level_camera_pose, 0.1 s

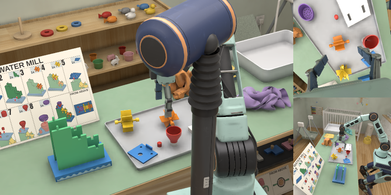R 29 967 1452, -3 100 0, 25 1 -97, 114. Base. Camera 1070, -2 54 84, 100 3 0
R507742613497600500525501403114 B500500500

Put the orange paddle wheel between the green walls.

R512745616500600501524501403114
